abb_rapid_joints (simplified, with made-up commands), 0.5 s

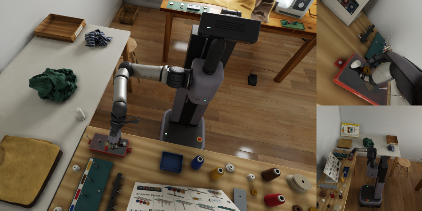R joints 114 101 74 114 -107 -66 27, 433 -405 832, -1 0 -100, 98 -19 -1, 16, tips 14 26 104, 20 55 105, 5 55 105, -8 34 53. Torso joints 610. Base. Camera 761 -202 1728, -55 -3 -83, -14 99 6
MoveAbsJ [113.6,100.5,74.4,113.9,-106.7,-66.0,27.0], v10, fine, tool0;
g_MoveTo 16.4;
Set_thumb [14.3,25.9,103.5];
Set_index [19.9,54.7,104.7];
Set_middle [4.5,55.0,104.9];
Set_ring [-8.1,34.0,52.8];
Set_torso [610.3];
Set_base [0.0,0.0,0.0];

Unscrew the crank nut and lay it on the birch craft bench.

MoveAbsJ [116.0,96.2,71.5,95.8,-70.6,-67.1,-37.0], v150, fine, tool0;
g_MoveTo 3.9;
Set_thumb [14.3,24.5,103.8];
Set_index [20.3,55.4,104.6];
Set_middle [4.6,55.9,105.3];
Set_ring [-8.1,34.1,52.6];
Set_base [-0.1,-0.2,0.0];
